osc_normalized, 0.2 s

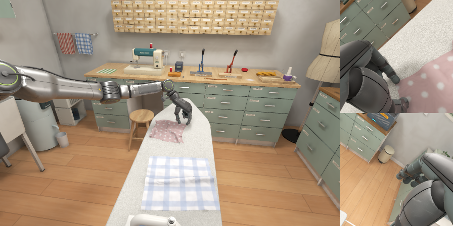R 708 44 1567, 0 0 -100, 100 0 0, 114, tips 18 -13 147, 25 124 148, 5 125 149, -15 125 145, -33 123 122. L 649 754 897, 1 0 -100, -98 19 -1, 17, tips 18 -31 148, 18 -81 149, 7 -52 88, -12 -48 79, -26 -46 71. Camera 686 -169 1469, -11 87 -48, 99 14 1

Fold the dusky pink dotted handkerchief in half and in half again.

[0.000, 0.001, 0.000, 0.000, 0.000, 0.000, -1.00, 0.000, 0.000, 0.000, 0.000, 0.000, 0.000, 0.000, 0.000, 0.000, 0.000, 0.000, 0.000, 0.000, 0.000, 0.000, -0.012, -0.002, 0.000, 0.000, 0.000, 0.000, 0.79, -0.001, -0.007, 0.000, 0.000, 0.021, 0.001, 0.000, 0.000, 0.000, 0.000, 0.000, 0.000, 0.000, 0.000, 0.000]
